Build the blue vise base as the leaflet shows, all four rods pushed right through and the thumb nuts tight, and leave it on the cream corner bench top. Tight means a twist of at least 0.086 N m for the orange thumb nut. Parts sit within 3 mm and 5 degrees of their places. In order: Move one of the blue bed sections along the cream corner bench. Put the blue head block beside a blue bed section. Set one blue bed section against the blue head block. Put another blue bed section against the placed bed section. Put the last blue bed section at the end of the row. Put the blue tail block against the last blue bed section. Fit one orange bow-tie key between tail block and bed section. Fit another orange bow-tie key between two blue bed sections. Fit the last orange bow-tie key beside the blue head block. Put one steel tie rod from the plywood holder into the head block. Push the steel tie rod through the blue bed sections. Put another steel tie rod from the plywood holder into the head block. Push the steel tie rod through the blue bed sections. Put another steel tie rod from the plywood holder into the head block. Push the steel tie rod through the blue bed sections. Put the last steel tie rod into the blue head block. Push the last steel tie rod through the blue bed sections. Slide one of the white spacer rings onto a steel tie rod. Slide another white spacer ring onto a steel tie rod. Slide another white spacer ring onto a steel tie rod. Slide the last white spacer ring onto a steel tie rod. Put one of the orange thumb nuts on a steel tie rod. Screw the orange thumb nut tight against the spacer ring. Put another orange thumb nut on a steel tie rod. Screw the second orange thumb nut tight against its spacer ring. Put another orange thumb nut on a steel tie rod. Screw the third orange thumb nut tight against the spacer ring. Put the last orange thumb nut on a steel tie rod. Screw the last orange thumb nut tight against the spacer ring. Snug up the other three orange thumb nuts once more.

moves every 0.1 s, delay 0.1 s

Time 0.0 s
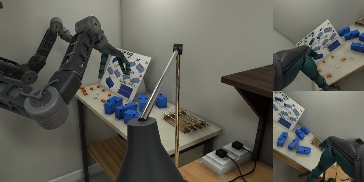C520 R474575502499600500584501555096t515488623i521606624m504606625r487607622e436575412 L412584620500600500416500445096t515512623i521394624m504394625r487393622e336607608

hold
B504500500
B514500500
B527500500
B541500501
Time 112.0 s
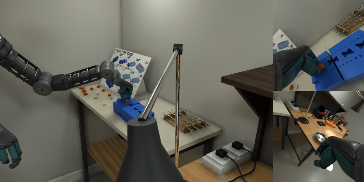C520 R402620413502600504590500456018t515530624i523563626m506563626r490541566e314589357 L485633569498599511419504442000t515464624i516444625m506455562r490456555e378606561

L501501501495501502500
L501501502495501502500e503496503
L500501502493500499500
L500501503492500496500
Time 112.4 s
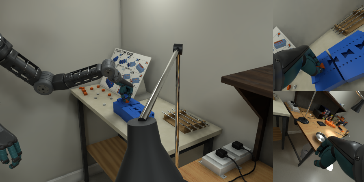C520 R402620413502600504590500456018t515530624i523563626m506563626r490541566e314589357 L485633569495600504418498443000t515464624i516444625m506455562r490456555e379605561

L499501502
L500501501498500499500
L500501500
hold
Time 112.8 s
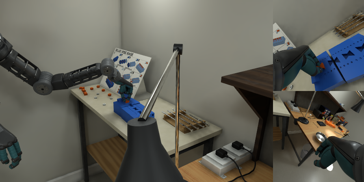C520 R402620413502600504590500456018t515530624i523563626m506563626r490541566e314589357 L485633570499600497418497443000t515464624i516444625m506455562r490456555e378606562

hold
Lt501489496i502511496
Lt500501500i500501500
Lt500502500i500498500
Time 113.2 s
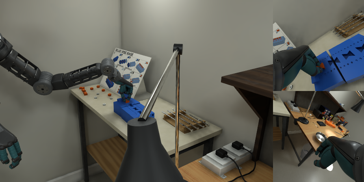C520 R402620413502600504590500456018t515530624i523563626m506563626r490541566e314589357 L486633570499600496418497443000t515464624i516444625m506455562r490456555e377606562

Lt500503500i499496500
Lt500504500i499493500m500500502r500501502
Lt500504500i499492500m500503504r500501505
Li499491501m500501505r500501505
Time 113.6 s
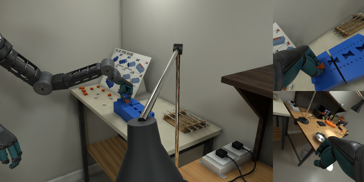C520 R402620413502600504590500456018t515530624i523563626m506563626r490541566e314589357 L485633570499600496418497443005t515468624i516442625m506455563r490457556e377606562

Lt500501500i499493501m500501507r500501505
Lm500500506r500501505
Li499495501m500500505r500502504
Li499496501r500501503
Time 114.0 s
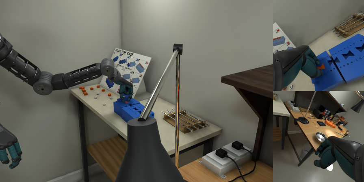C520 R402620413502600504590500456018t515530624i523563626m506563626r490541566e314589357 L485633570499600496418497443010t515471624i515435625m507457571r490459564e377606562

Li499497501m500500502
Lr500500501
hold
Li499498501
hold
Li499499500
L500495500t500512500i500485500
L500484500i500482499
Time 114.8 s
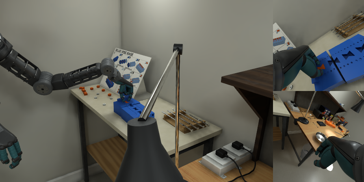C520 R402620413502600504590500456018t515530624i523563626m506563626r490541566e314589357 L486633570499600496418497443010t515471624i515435626m507457574r490460566e377606562

L496474507496500496500t500509500i500489499
L487473520490500491500t500509500i500495500
L480487530486501489500
L478508532484501488500
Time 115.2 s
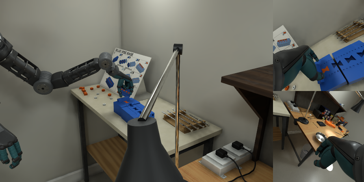C520 R402620413502600504590499456018t515530624i523563626m506563626r490541566e314589357 L484624573505599490418498443031t515484624i515419625m507457574r490460566e375607565

L484527524487500490500
L492542511493500494500
L499542501497500497500
L502531497
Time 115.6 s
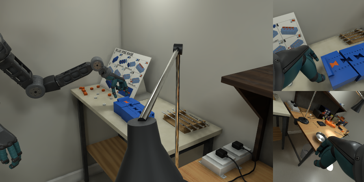C520 R401620413502600504590500456018t515530624i523563626m506563626r490541566e314589357 L477636582518594472417499444036t515488624i515418626m507457574r490460566e362614565

L502517497
hold
hold
hold
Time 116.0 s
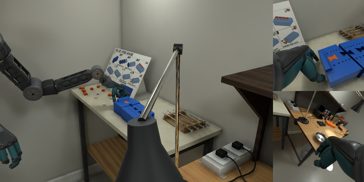C520 R402620413502600504590500456018t515530624i523563626m506563626r490541566e314589357 L478642581519594471417499444036t515488624i515418626m507457574r490460566e361615564

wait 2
L502498498500501500500
L503497496501502500500
L503498496501502500500
L503499497500502500500
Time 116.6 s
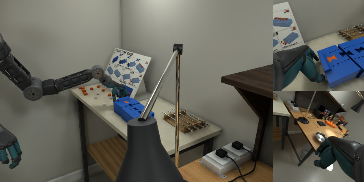C520 R402620413502600504590500456018t515530624i523563626m506563626r490541566e314589357 L478641580518594472417500445036t515488624i515418626m507457574r490460566e362615564

L502500497499503500500
L503500497500503500500
L503500497500503500500
L502500497500502500500
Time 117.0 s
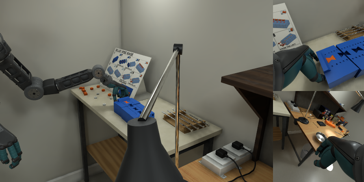C520 R402620413502600504590500456018t515530624i523563626m506563626r490541566e314589357 L479641579517594471415500448036t515488624i515418626m507457574r490460566e363614564

L500500501i501501500
L498500504
hold
hold
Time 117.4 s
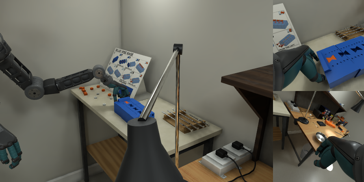C520 R402620413502600504590500456018t515530624i523563626m506563626r490541566e314589357 L479641579517594471414500450036t515489624i515418626m507457574r490460566e363614565

hold
L489498511501501501500t500496500i499503500
L477497524502502501500t500495500i500505500r500500499
L462497536505503502500i500504500r500501500
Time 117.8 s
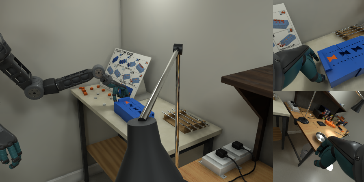C520 R402620413502600504590499456018t515530624i523563626m506563626r490541566e314589357 L477641583516595472413500450033t515487624i515420626m507457574r490460566e359614568

L453499541506504503500t500496500i500505500r500500501
L448499544507504504500t500496500i500505500r500500501
L448499545507504504500t500496500i500506500
L448499545507504504500t500496500i500505500
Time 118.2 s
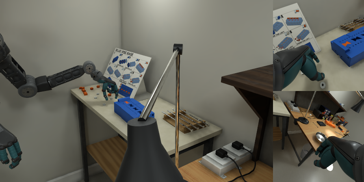C520 R402620413502600504590500456018t515530624i523563626m506563626r490541566e314589357 L459640598511597478411500454026t515482624i515426626m507457574r490460567e347614574

L448499545507504504500t500496500
L448500545507505504500t500499500
L448500544508505504500t500494499i500507499m500500499r500500499
L448499544508504504500t500498500i500501500m500500501
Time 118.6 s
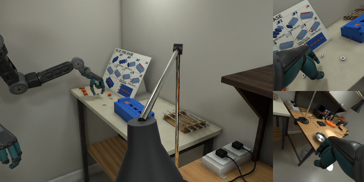C520 R402620413502600504590500456018t515530624i523563626m506563626r490541566e314589357 L437640618505599488408500460020t515478624i515430626m507457574r490460567e331611581

L450500543507504504500i500499500
L462505533505503503500
L476510521503502502500
L490508509
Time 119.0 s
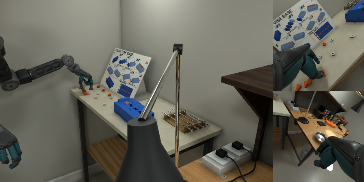C520 R401620413502600504590500456018t515530624i523563626m506563626r490541566e314589357 L415641637500600499406499466017t515476624i515431626m507457575r490460566e318608583

hold
L500500500
hold
hold
L502506500501499500500
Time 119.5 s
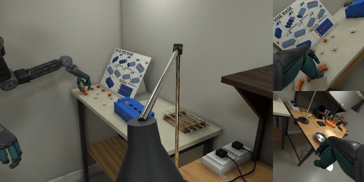C520 R402620413502600504590500456018t515530624i523563626m506563626r490541566e314589357 L413642638499600499406499466017t515476624i515431626m507457575r490460566e317608583

L504511501
L503514500
L501513500
L500508500
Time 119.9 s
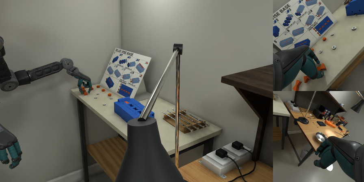C520 R402620413502600504590500456018t515530624i523563626m506563626r490541566e314589357 L415647638499600500406499466017t515476624i515431626m507457575r490460566e318608583

hold
hold
Lt500495500i500505500
hold
Lt500495500i500505500
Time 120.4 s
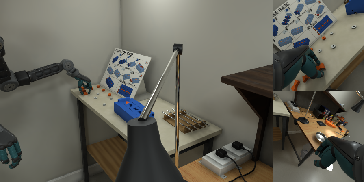C520 R402620413502600504590500456018t515530624i523563626m506563626r490541566e314589357 L415648638499600500406499466012t515473624i515435626m507457575r490460566e318609582

Lt500495500i500505500
Lt500496500i501506500
Lt500495500i501506500
Lt500495500i501506500
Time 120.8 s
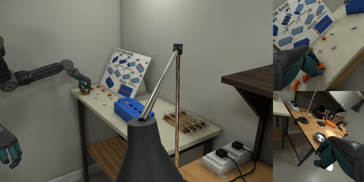C520 R402620413502600504590500456018t515530624i523563626m506563626r490541566e314589357 L415648638499600500406499466005t515468624i516440626m507457575r490460566e318609582

Lt499495500i500506500
Lt500499499i500503499
Lt501491497i502510496m500500498r500500499
Lt502482493i503518492m500500497r500500497
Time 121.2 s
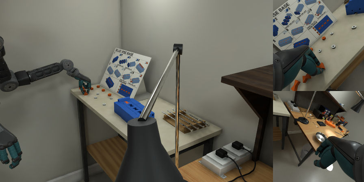C520 R402620413502600504590500456018t515530624i523563626m506563626r490541566e314589357 L415648638499600500406499466001t515466625i516443626m507457575r490460566e318609582

Lt503476491i504522490m500500497
Lt503477491m500500497r500500497
Lm500500497r500500497
Lm500500497
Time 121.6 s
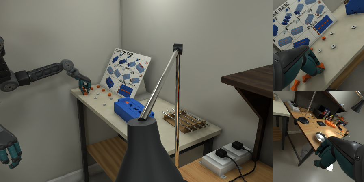C520 R402620413502600504590500456018t515530624i523563626m506563626r490541566e314589357 L414648638499600500406499466000t515464624i516444625m507457570r490460561e318609582

Lm500500497r500500497
hold
Lm500500497r500499497
hold
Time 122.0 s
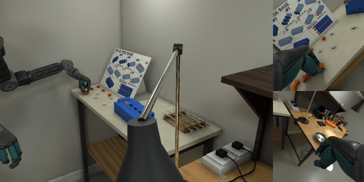C520 R402620413502600504590500456018t515530624i523563626m506563626r490541566e314589357 L414648638499600500406499466000t515464624i516444625m507457567r490459558e318609582

L501494499m500500497
L502482498r500499499
L509468491500499499500
L519457480500497500500m500499498r500499499
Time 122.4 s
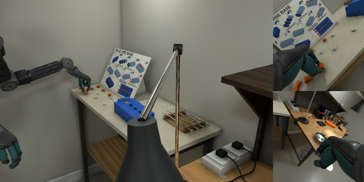C520 R402620413502600504590500456018t515530624i523563626m506563626r490541566e314589357 L415643638499600500406499465000t515464624i516444625m507456564r490458556e318608583

L528456471500497500500
L534463466500497500500
L538475461500497500500
L541487456500497500500
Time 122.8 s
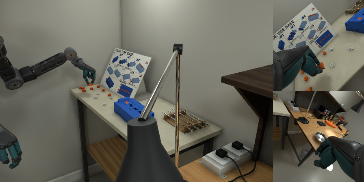C520 R402620413502600504590500456018t515530624i523563626m506563626r490541566e314589357 L428626625500600501408500461000t515464624i516444625m507455563r490458556e324607586

L544496453500496500500
L545499453500496500500
L545499453500497500500
L545500452500497499500
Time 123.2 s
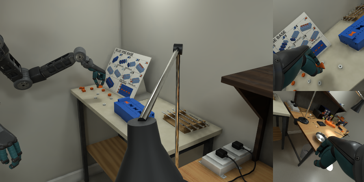C520 R402620413502600504590499456018t515530624i523563626m506563626r490541566e314589357 L449624602499600501410500456000t515464624i516444625m507455563r490458556e342607585

L546500452500496499500e541496493
L546500452500496500500
L545500453500497500500
L545500452500497499500
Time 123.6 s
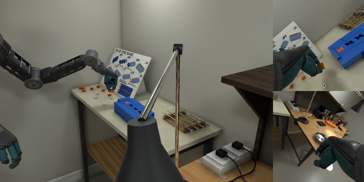C520 R402620413502600504590499456018t515530624i523563626m506563626r490541566e315589357 L468624582500600501413500451000t515464624i516444625m507455563r490458556e361605580

L545500452500497499500
L545500452500497499500
L541505456501497499500
L534515463501497500500
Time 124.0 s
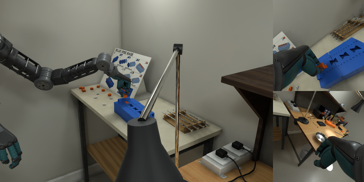C520 R402620413502600504590499456018t515530624i523563626m506563626r490541566e315589357 L485625564500600501415501447000t515464624i516444625m507455563r490458556e376603571

L523521475500498500500
L510518488
L501513498
L499508501
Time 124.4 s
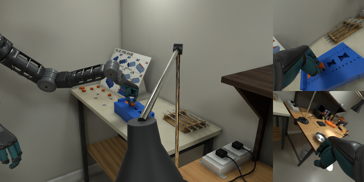C520 R402620413502600504590500456018t515530624i523563626m506563626r490541566e315589357 L493632555500600502416501445000t515464624i516444625m507455563r490458556e385601560

L500505501
hold
hold
hold
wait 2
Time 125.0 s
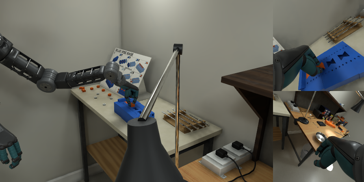C520 R402620413502600504590500456018t515530624i523563626m506563626r490541566e314589357 L493633555500600502416501445000t515464624i516444625m507455563r490458556e384602560

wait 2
L499499500
L499498500500500501500
L500497501502501505500
L501497502504501511500
L501497503504502514500
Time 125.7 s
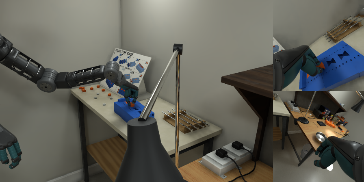C520 R401620413502600504590500456018t515530624i523563626m506563626r490541566e314589357 L493633555497600503416499446000t515464624i516444625m507455563r490458556e385601560

L501498503504502513500
L500499502502501508500
hold
hold
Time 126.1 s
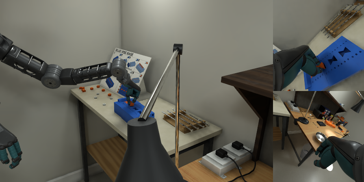C520 R402620413502600504590499456018t515530624i523563626m506563626r490541566e314589357 L492632557480598508416487447000t515464624i516444625m507455563r490458556e392595556

hold
hold
L500501500501501500500
L499502500
L499503500501501500500
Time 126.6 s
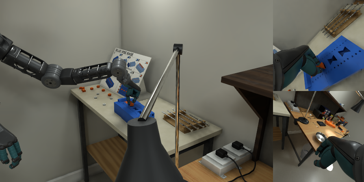C520 R402620413502600504590500456018t515530624i523563626m506563626r490541566e314589357 L492632557480598509416488448000t515464624i516444625m507455563r490458556e392595556

L500503499501501500500
hold
L502501499501500500500
L502501500
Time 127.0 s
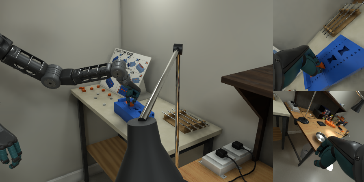C520 R402620413502600504590500456018t515530624i523563626m506563626r490541566e314589357 L492633557480597511415489448000t515464624i516444625m507455563r490458556e392595556

L503501500
hold
L502500499500500499500
L500500498503500496500
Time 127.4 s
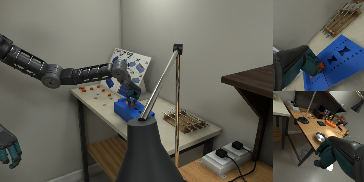C520 R402620413502600504590500456018t515530624i523563626m506563626r490541566e314589357 L493633557480597511415489448000t515464624i516444625m507455563r490458556e393594556

L499501498506500493500
L498501498507500491500
L497501498507499491500
L498501500505499495500
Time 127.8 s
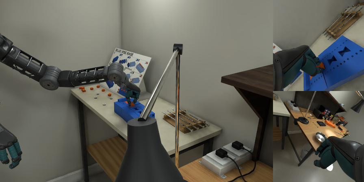C520 R402620413502600504590500456018t515530624i523563626m506563626r490541566e314589357 L493633556491598519415502448000t515464624i516444625m507455563r490458556e390598557

L499502501502498498500
L500501502
L500501503500498500500
L500501504
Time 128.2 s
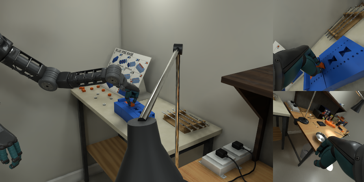C520 R402620413502600504590500456018t515530624i523563626m506563626r490541566e314589357 L493633557494597521416506446000t514464624i516444625m507455563r490458556e388599558

L500501503500498500500t505479491r500499500
L499501502499499498500
L498501501499500496500
L498502501498500495500
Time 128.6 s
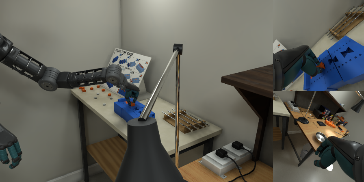C520 R402620413502600504590500456018t515530624i523563626m506563626r490541566e314589357 L493633557495598520417507444000t515464624i516444625m507455563r490457556e388599558

L498502501498500495500
L498502500
L498502500500500499500
L499502499
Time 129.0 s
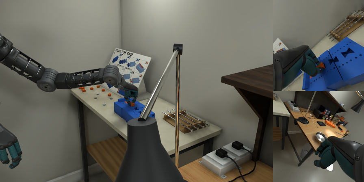C520 R402620413502600504590500456018t515530624i523563626m506563626r490541566e314589357 L493633558501598518418511444000t515463623i516444625m507455563r490457556e385601560

L498502499
hold
L498502499
hold
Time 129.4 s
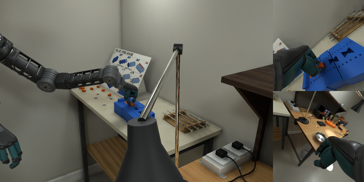C520 R402620413502600504590500456018t515530624i523563626m506563626r490541566e314589357 L492633557501598518418511444000t516463623i516444625m507455563r490457556e384601560

L498502498
hold
hold
L499503499498500501500
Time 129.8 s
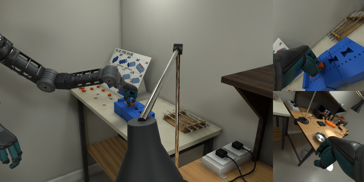C520 R402620413502600504590500456018t515530624i523563626m506563626r490541566e314589357 L492633557501598518418511444000t516463623i516444625m507455563r490457556e384602560

L499503500496500502500
L500503500495500503500
L500503501495500503500t503480493
L499503501493500500500
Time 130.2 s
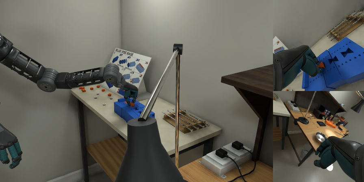C520 R402620413502600504590500456018t515530624i523563626m506563626r490541566e314589357 L492633557498599513418506444000t516463623i516444625m507455563r490457556e385601560

L499503502492500497500
L499503502494500497500
hold
L499503500
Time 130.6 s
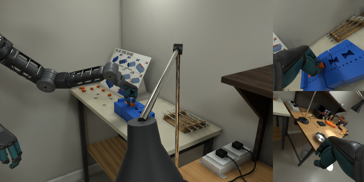C520 R402620413502600504590500456018t515530624i523563626m506563626r490541566e314589357 L492633558501600504418503443000t515464624i516444625m507455563r490457556e383602561

hold
hold
L499501500
L499499499
L502497497500501500500
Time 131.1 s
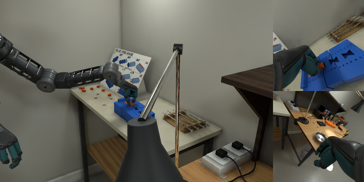C520 R402620413502600504590500456018t515530624i523563626m506563626r490541566e314589357 L492633558501600504418503443000t516464624i516444625m507455563r490457556e383602561

L505496496
L506498495
L505501495
L502504497
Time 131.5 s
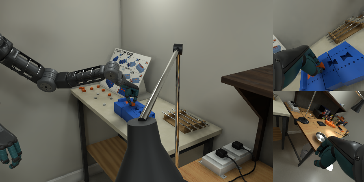C520 R402620413502600504590500456018t515530624i523563626m506563626r490541566e314589357 L494632556501600504417503444000t516464624i516444625m507455563r490457556e385601560

L501504499
hold
hold
hold
hold
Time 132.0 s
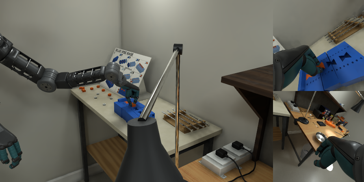C520 R402620413502600504590500456018t515530624i523563626m506563626r490541566e314589357 L494633555501600504417503444000t515464624i516444625m507455563r490457556e385601559

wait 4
L500500500t502484494i503517493
Lt501494498i501506498
Lt500501500i500499500
Lt500503500i500497500
Lt500504500i499496500
hold
